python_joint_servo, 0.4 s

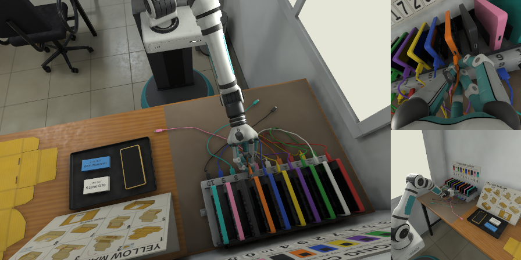R joints -20 39 101 -150 32 -34, 806 207 907, 94 7 -35, -32 -27 -91, 0, tips 0 -7 150, 20 -6 144, 9 -2 149, 2 8 150, -7 1 150. Torso joints 564. Base. Camera 921 6 1599, -39 5 -92, 18 98 -2
arm.servo_j([-0.356, 0.684, 1.757, -2.625, 0.564, -0.599])
arm.gripper.move(0.000)
arm.move_thumb(0.000, -0.007, 0.150)
arm.move_index(0.020, -0.006, 0.144)
arm.move_middle(0.009, -0.002, 0.149)
arm.move_ring(0.002, 0.008, 0.150)
arm.move_little(-0.007, 0.001, 0.150)
torso.move(0.564)
base.move(0.000, 0.000, 0.000)

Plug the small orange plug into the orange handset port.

arm.servo_j([-0.360, 0.701, 1.743, -2.611, 0.593, -0.580])
arm.gripper.move(0.005)
arm.move_thumb(0.000, 0.010, 0.143)
arm.move_index(0.015, -0.004, 0.141)
arm.move_middle(-0.006, -0.009, 0.142)
arm.move_ring(0.006, -0.009, 0.141)
arm.move_little(0.010, 0.003, 0.142)
